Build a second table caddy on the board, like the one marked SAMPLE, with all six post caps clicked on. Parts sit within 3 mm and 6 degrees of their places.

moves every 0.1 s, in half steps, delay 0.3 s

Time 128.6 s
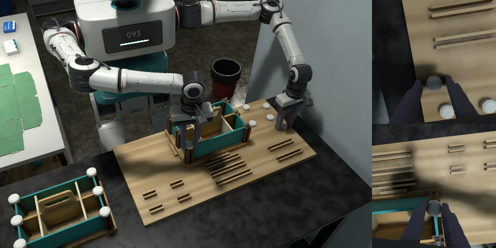C546 R506715434500600500402500480030e432640433 L603739484500600500410500455048e581648552

hold
R498494498 L500494498
R494482496 L498482498
R484470488 L488464494
R466458474e464470486 L472444488
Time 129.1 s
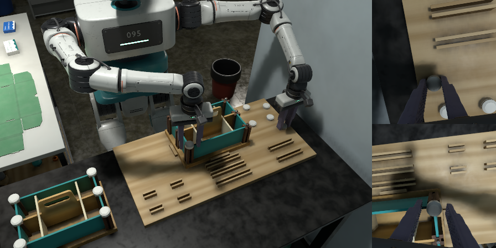C546 R506715434500600500402500480048e432640433 L603739484500600500410500455029e581648552

R451454457500500500496 L458432477
R439458447 L444432469
R433464445 L434438465
R431466443 L431444463
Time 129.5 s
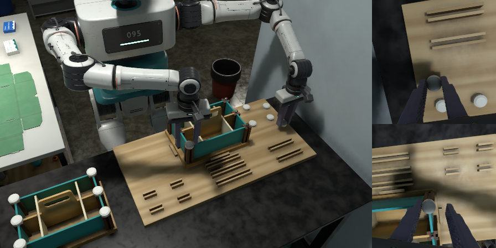C546 R503708431500600500402500480048e427636431 L600732482501600499410500456029e581647553

R431470443 L427450461
R431474441 L425454459
R437478445 L423462457
R445482455 L423470457e497468448
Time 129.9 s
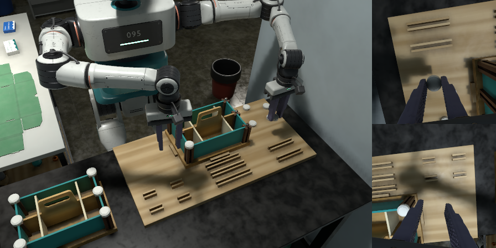C546 R488700419500600500402500480044e413632426 L586718475501600500410501455029e581644550

R458488467 L429482461
R472492478 L440496467
R486496488 L458508477
R496502496 L478514490
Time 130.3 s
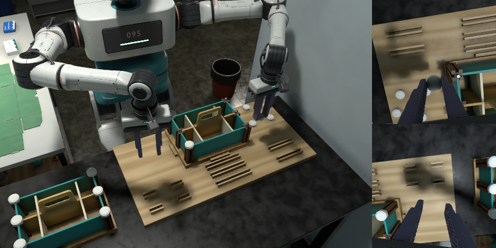C546 R474695408500600500402500480044e401631424 L569709466501600500410501455029e581639540

R500504500 L492516496
L500512498
hold
hold
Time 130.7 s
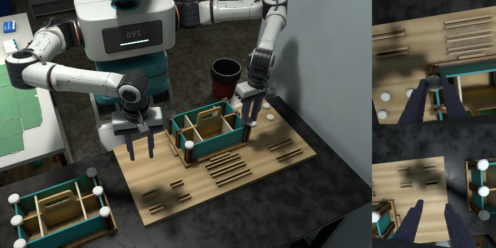C546 R470694405500600500402500480044e397630423 L559710461501600500410501456029e580636533

hold
L500502500
L500504500
L500506500
L500508500
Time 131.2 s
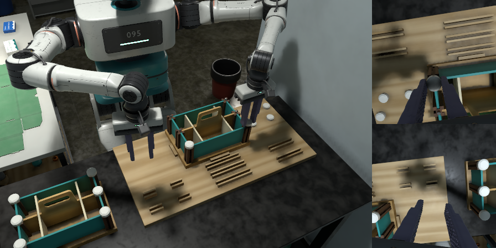C546 R470694405500600500402500480044e398631423 L559711461500600500410500455029e580637533

L500510500
L500510500
L500510500
L500510500
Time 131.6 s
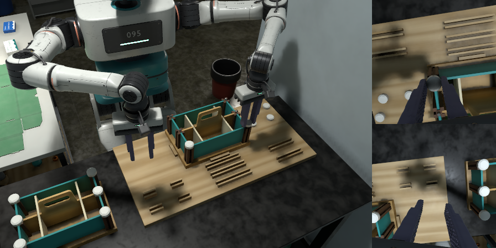C546 R470694405500600500402500480044e398631423 L559712461500600500410500455029e580637532

L500508500
L500512500
L500516502
L502520502
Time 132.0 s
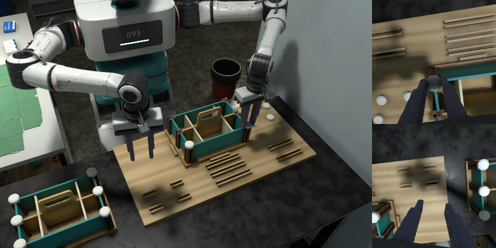C546 R470694405500600500402500480044e398631423 L559714461500600500410500456029e580638532

L502522502
hold
R502502498
hold
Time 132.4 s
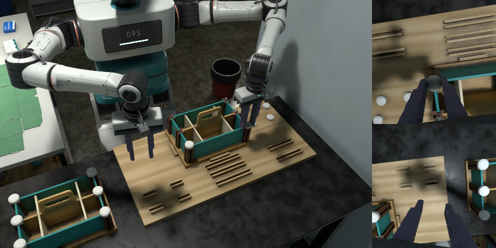C546 R470694405500600500402500480044e398631423 L559714460501600499410500456029e580638532

hold
L500516502
L500510502
L500504502
L500500502502500502518
hold
L500500500500500500500
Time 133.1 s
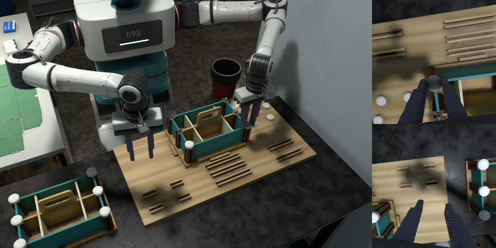C546 R470694405500600500402500480044e398631423 L559714460501600499410500455029e580638532

hold
hold
hold
L502498502
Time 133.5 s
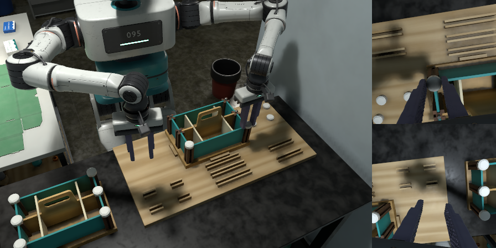C546 R470694405500600500402500480044e398631423 L559714461500600500410500456041e580638532

L502486504
L506474512
L518468536
L529472562
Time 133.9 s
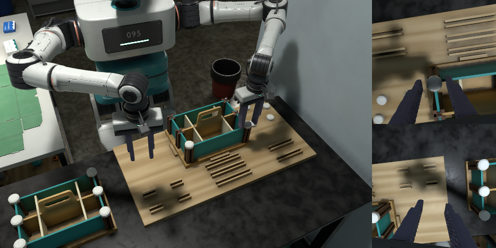C546 R470694405500600500402500480044e398631423 L559714461500600500410500455047e580638533

L535496578
L537526583
L535554572
L527572558
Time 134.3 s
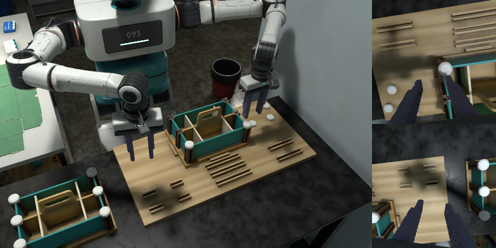C546 R470694405500600500402500480044e398631423 L564708471500600499410500455047e581639542

L518576536
L508570518
L504552506
L502532502
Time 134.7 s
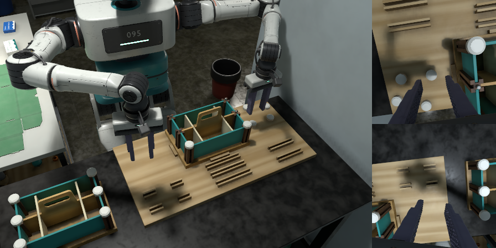C546 R470694405500600500402500480044e398631423 L571721485500600500410500455047e580647559

L500516500
L500508498
hold
hold
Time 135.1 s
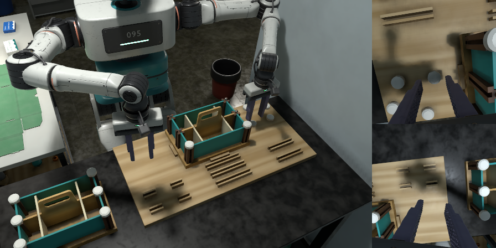C546 R470694405500600500402500480044e398631423 L572731487500600500410500456047e579649560

hold
L500512500
L500524500
L500532500
L500532500
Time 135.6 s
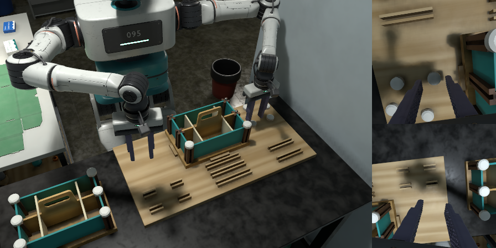C546 R470694405500600500402500480044e398631423 L572731486500600500410500455047e579649560

L500526500
L500516500
hold
hold
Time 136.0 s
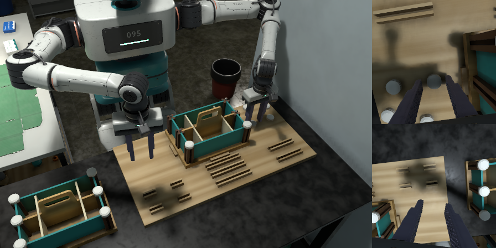C546 R470694405500600500402500480044e398631423 L572737487500600500410500455047e580650558

L500500500500500500460
L500500500500500500460
L500500500500500500460
hold
L500500500500500500460
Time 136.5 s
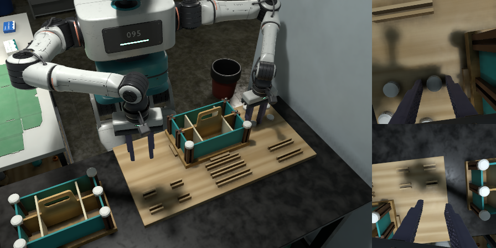C546 R470694405500600500402500480044e398631423 L572740487500600500410500456047e580650558

L500500500500500500490
L500498500500500500490
L500484500500500500490
L498466500
L494440498
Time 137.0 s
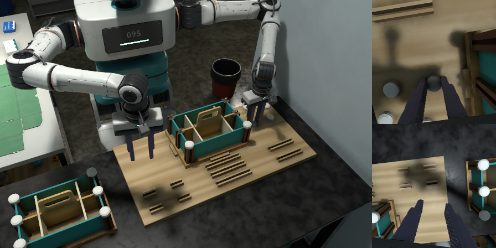C546 R470694405500600500402500480044e398631423 L572740487500600500410500456029e580650558

L490416496
L480406492
L466406486
L446418477e504470468
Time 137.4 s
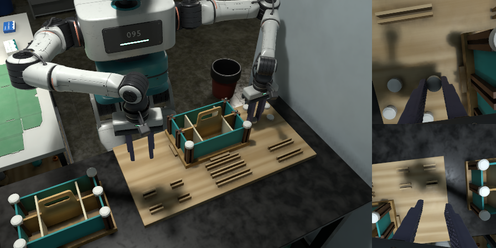C546 R470694405500600500402500480044e398631423 L571732486500600500410500456029e579649560

L432436473e507460454
L432468473e507468452
L440498477e505482456
L460516483e502490470
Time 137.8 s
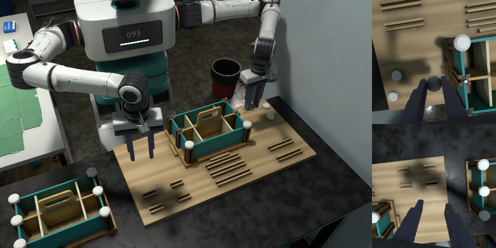C546 R470694405500600500402500480044e398631423 L564712483500600499410500456029e580646557

L482518492
L494512496
L498508500
L500504500
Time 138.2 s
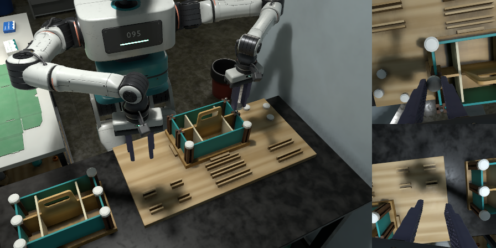C546 R470694405500600500402500480044e398631423 L551709479501600501410501456029e581640547

hold
hold
hold
L502504498
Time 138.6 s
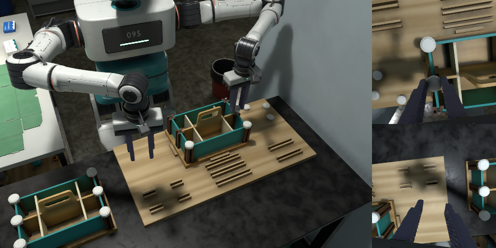C546 R470694405500600500402500480044e398631423 L550711478500600500410500456029e581641547

L502506498
L500508500
L498510500
L500510500
L500510500
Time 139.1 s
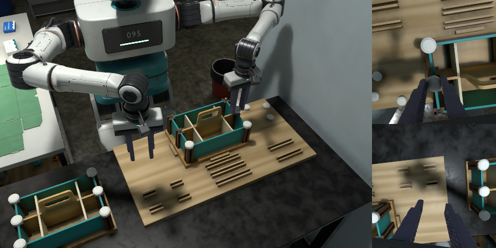C546 R470694405500600500402500480044e398631423 L551712478500600500410500456029e581641547

L500510500
L500510500
L500512500
L500516500
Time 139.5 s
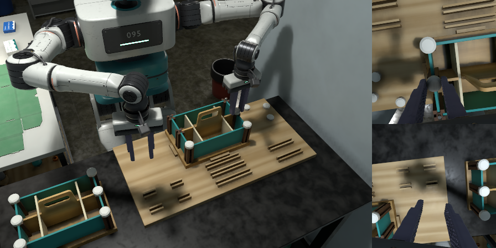C546 R470694405500600500402500480044e398631423 L551714478500600500410500456029e581641546

L500520502
L502522502
L500520502
hold
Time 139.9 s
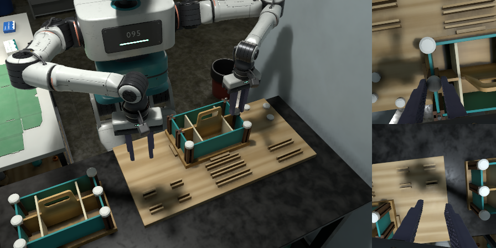C546 R470694405500600500402500480044e398631423 L550715478501600500410500456029e581641546

hold
L500514502
L500508502
L500504502
L500500502500500500518
hold
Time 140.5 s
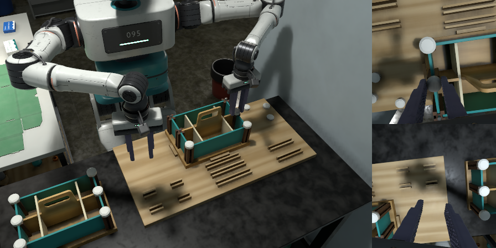C546 R470694405500600500402500480044e398631423 L551715478501600500410500455029e581642546

hold
hold
hold
hold
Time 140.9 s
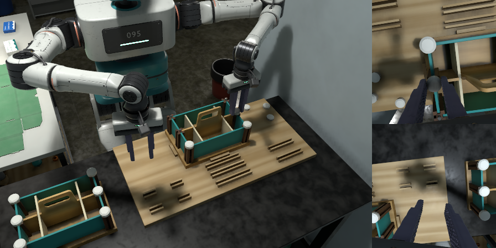C546 R470694405500600500402500480044e398631423 L550715478501600499410500455029e581642547

L500496500
L502488502
L508478506500498500500
L524472522500494500500
L541472539500492500500
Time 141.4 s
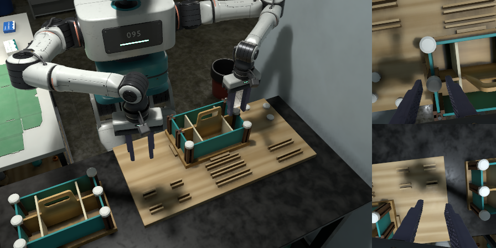C546 R470694405500600500402500480044e398631423 L551715478501600500410500455047e581642547

L557488553502490502500
L567506561502488500500
L569520565500486500500
L569528563500486500500
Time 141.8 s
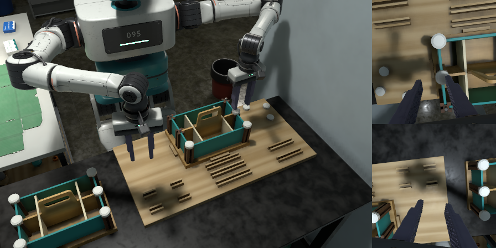C546 R470694405500600500402500480044e398631423 L556709483501600499412500452047e580644554

L567534561502486498500
L565540561502488498500e471534552
L561546559500488500500e469534550
L557550553500488500500e473524540
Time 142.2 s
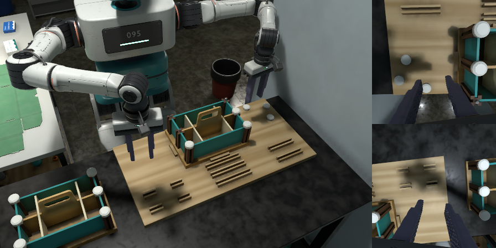C546 R470694405500600500402500480044e398631423 L571712496499600499417499444047e576653571

L547550545502492498500e480516530
L536546532502494498500
L520536518500496498500
L508524508
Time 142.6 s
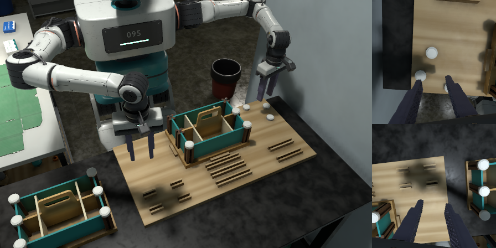C546 R470694405500600500402500480044e398631423 L585722509499600500423499436047e569659582

L504514502
L502508500
hold
hold
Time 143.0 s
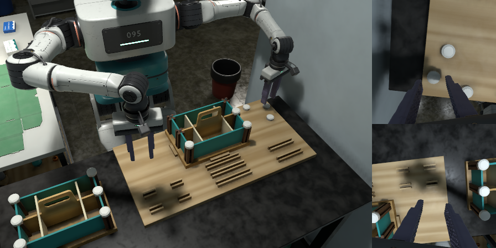C546 R470694405500600500402500480044e398631423 L590730514500600500425500434047e567660585

hold
L498510500
L498524500
L500532498
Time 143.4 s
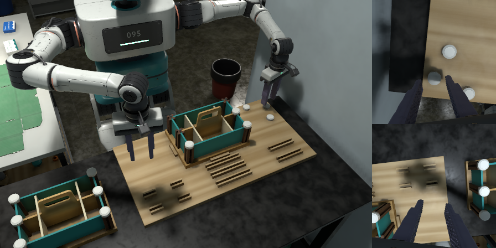C546 R470694405500600500402500480044e398631423 L590731514500600500425500434047e567660585

L502532498
L500524500
L500514502
L500506500
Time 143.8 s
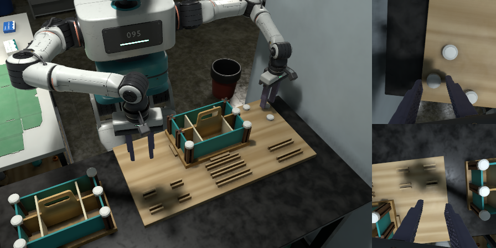C546 R470694405500600500402500480044e398631423 L590737513500600500425500434047e568660585

L500502500
hold
L500500500500500500460
L500500500500500500460
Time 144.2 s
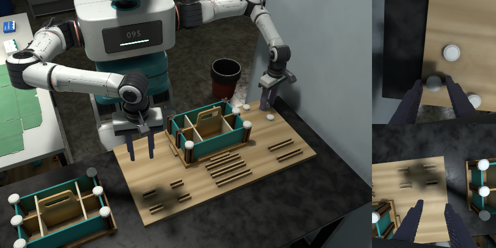C546 R470694405500600500402500480044e398631423 L590739514500600500425500434047e568659584

L500500500500500500460
hold
L500500500500500500460
L500500500500500500490
L500498500500500500490
L498488500500500500490e498508500
L492472498e496512502
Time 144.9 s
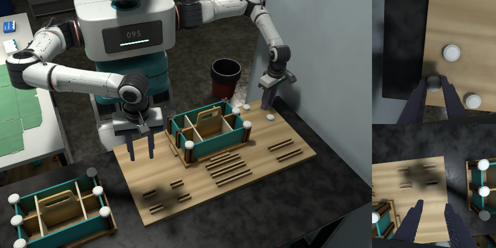C546 R470694405500600500402500480044e398631423 L590739514500600500425500434030e568659584

L478452492
L460436483
L444432477
L432436473
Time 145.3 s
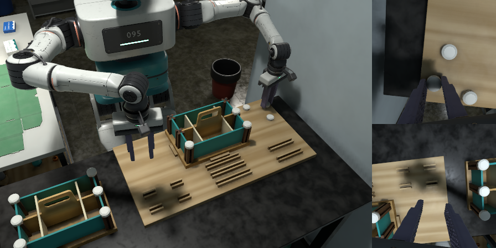C546 R470694405500600500402500480044e398631423 L589735513500600500425500434029e567660585

L426442471
L420448471
L416454469
L416458467
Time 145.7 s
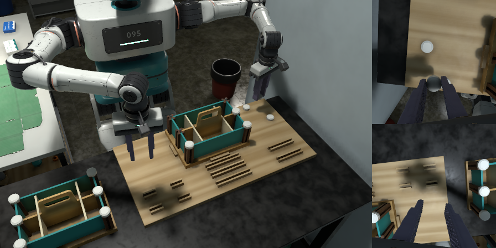C546 R470694405500600500402500480044e398631423 L576721508501600500425501434029e569659584

L414466467
L416474467
L426488471
L440502477
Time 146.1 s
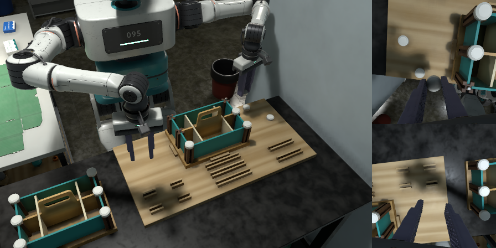C546 R470694405500600500402500480044e398631423 L557710501501600500425501434029e574654575

L464514486
L484516494
L496512498
L500508498
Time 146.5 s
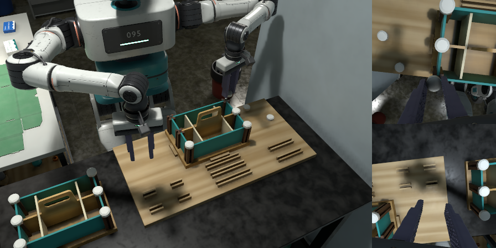C546 R470694405500600500402500480044e398631423 L543709496501600500425501434029e579647562

hold
hold
L500500500
hold
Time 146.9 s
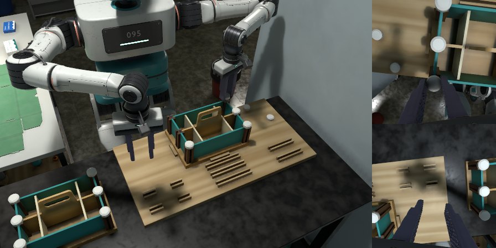C546 R470694405500600500402500480044e398631423 L542711496500600500425500434029e579647560

hold
L500502500
L500504500
L500508500
L500510500
L500510500
L500508500
L500508500
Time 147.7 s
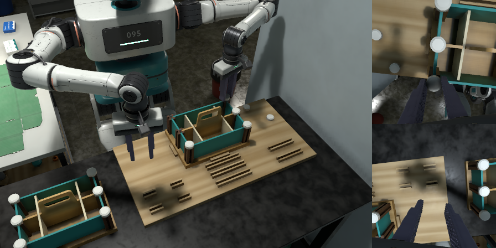C546 R470694405500600500402500480044e398631423 L542712495500600500425500434029e579647560

L500510500
L500510500
L502514500
L502518500
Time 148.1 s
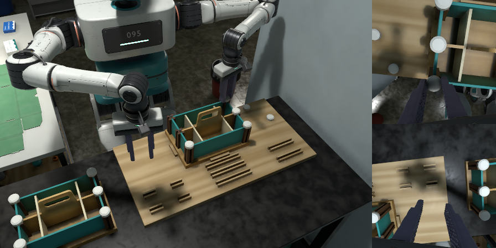C546 R470694405500600500402500480044e398631423 L542714495500600500425500434029e579648560

L500520500
hold
hold
hold
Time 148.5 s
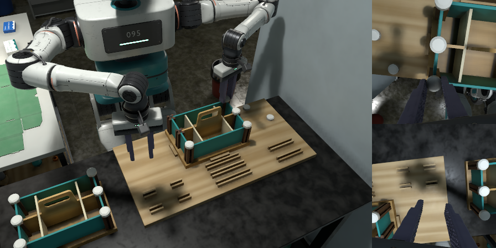C546 R470694405500600500402500480044e398631423 L542715495500600500425500434030e579648561

L500512502
L500508502
L500504502
L500500500500498500518
hold
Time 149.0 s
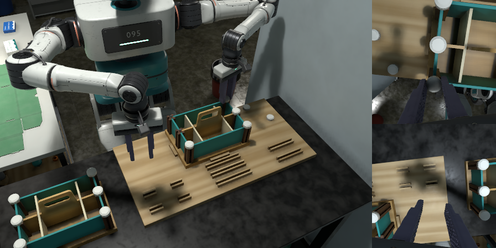C546 R470694405500600500402500480044e398631423 L542715495501600500425500434029e579648560

hold
hold
hold
hold
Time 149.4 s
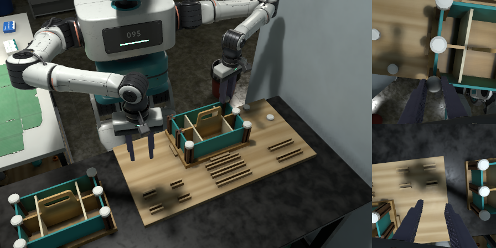C546 R470694405500600500402500480044e398631423 L542715495501600500425500433029e579648561

L502498502
L504486504500502500500
L510474506500504500500
L534472518500510500500
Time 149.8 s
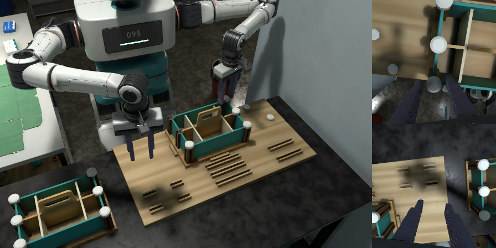C546 R470694405500600500402500480044e398631423 L542715495500600500425500433047e579648561

L562476535500518500500
L575496545500522500500
L579522547502522500500
L571550543502520500500e465528560
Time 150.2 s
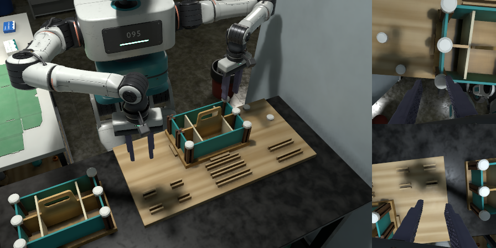C546 R470694405500600500402500480044e398631423 L547710498500600500422500438047e578649565

L560570535500518500500e467524550
L540574525500512498500e478512532
L522568514500506498500e490500512
L510550506e496500506
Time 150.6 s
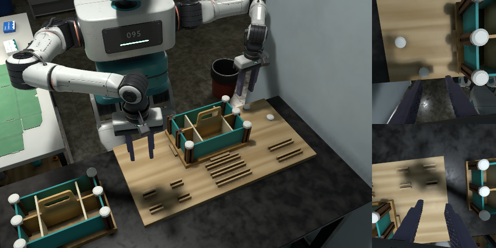C546 R470694405500600500402500480044e398631423 L563717508499600500413499451047e570656581

L504530502
L500516500500500498500
L500508498
hold
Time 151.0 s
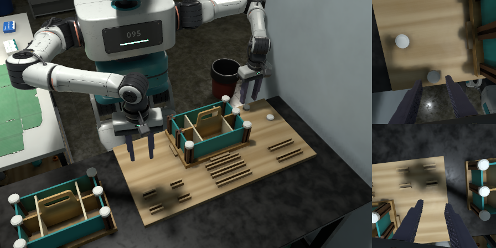C546 R470694405500600500402500480044e398631423 L568730511499600500411500455047e567657586

L500502500
hold
hold
L500510500
L500522502
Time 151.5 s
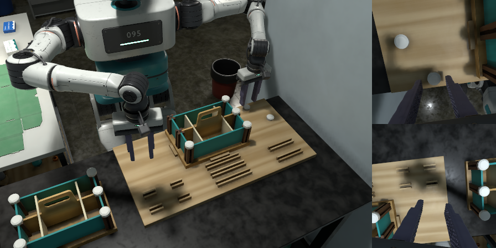C546 R470694405500600500402500480044e398631423 L568731511500600500411500455047e568657585

L500532500
L500534500
L500524500
L500514500
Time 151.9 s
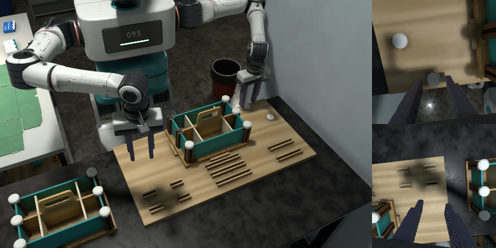C546 R470694405500600500402500480044e398631423 L568735511500600500411500455047e568657585

hold
L500502500
L500502500500500500460
L500500500500500500460
